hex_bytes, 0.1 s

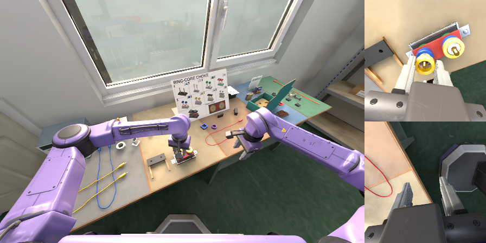R 268 510 283, 0 100 0, 18 0 -98, 51. L -12 559 310, 0 100 0, 98 0 -21, 35. Base. Head 0 47. Camera 1394, 0 73 68, 100 0 0

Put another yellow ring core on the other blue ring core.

80080080080080080075D7FF800819800800800BD2800800800800800
